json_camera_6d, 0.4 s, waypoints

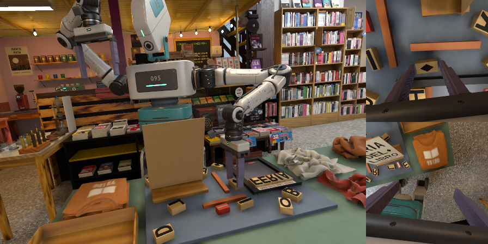R -320 -186 731, 8 98 20, -98 4 20, 128. L 200 224 734, 8 98 20, -30 -17 94, 59. Base. Camera 423, -8 -98 -20
{"right": {"position": [-0.320, -0.186, 0.731], "rotation": [-0.190, 0.214, -0.958, -0.978, 0.039, 0.203], "gripper": 0.128}, "left": {"position": [0.200, 0.224, 0.734], "rotation": [-0.951, 0.134, -0.277, -0.298, -0.168, 0.940], "gripper": 0.059}, "base": [0.000, 0.000, 0.000]}

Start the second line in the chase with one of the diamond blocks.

{"right": {"position": [-0.320, -0.186, 0.732], "rotation": [-0.190, 0.214, -0.958, -0.978, 0.039, 0.203], "gripper": 0.128}, "left": {"position": [0.201, 0.225, 0.734], "rotation": [-0.954, 0.133, -0.269, -0.289, -0.169, 0.942], "gripper": 0.046}, "base": [0.000, 0.000, 0.000]}
